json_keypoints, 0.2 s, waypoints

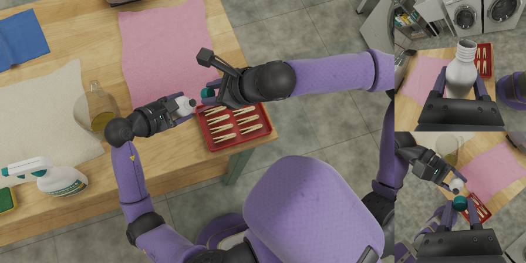R 383 51 345, 41 48 -77, 82 -56 9, 26. L 420 105 235, 28 -85 -45, -91 -8 -41, 46. Camera 96 175 994, 31 -11 -94, -31 -95 0
{"right": {"points": [333.4, -6.8, 437.5, 363.7, 64.1, 342.7, 401.8, 38.2, 346.8]}, "left": {"points": [386.2, 206.2, 288.6, 390.4, 101.8, 221.0, 450.1, 107.4, 248.1]}}

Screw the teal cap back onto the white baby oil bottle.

{"right": {"points": [337.6, 5.9, 428.4, 378.6, 70.1, 335.1, 395.3, 58.7, 336.8]}, "left": {"points": [390.5, 204.8, 313.1, 404.0, 106.1, 240.6, 453.0, 108.9, 267.4]}}
